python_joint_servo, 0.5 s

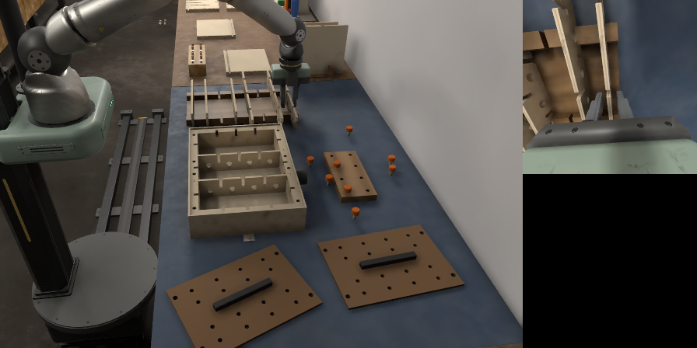R joints 1 58 23 73 -24 53 -63, 665 126 788, 0 0 -100, 100 -2 0, 24. Torso joints 482. Base. Camera 397 -1096 1458, 12 79 -60, 99 -14 1
arm.servo_j([0.025, 1.019, 0.393, 1.281, -0.424, 0.925, -1.091])
arm.gripper.move(0.024)
torso.move(0.482)
base.move(0.000, 0.000, 0.000)

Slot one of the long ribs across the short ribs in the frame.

arm.gripper.move(0.000)
